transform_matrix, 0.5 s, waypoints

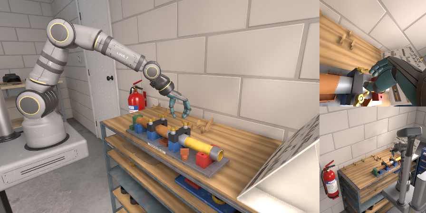R 491 -298 174, -1 0 -100, 85 -53 0, 26, tips 13 21 104, 18 58 105, 3 59 105. Base. Camera -6 -749 411, 63 72 -28, 75 -66 -4
matrix: 0.533 0.846 -0.007 0.491 0.846 -0.533 -0.004 -0.298 -0.007 -0.004 -1.000 0.174; gripper: 0.026; thumb: 0.013 0.021 0.104; index: 0.018 0.058 0.105; middle: 0.003 0.059 0.105
base: 0.000 0.000 0.000

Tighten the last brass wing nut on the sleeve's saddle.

matrix: 0.071 0.997 0.002 0.453 0.997 -0.071 -0.002 -0.296 -0.002 0.002 -1.000 0.150; gripper: 0.027; thumb: 0.013 0.019 0.104; index: 0.018 0.059 0.105; middle: 0.004 0.059 0.105
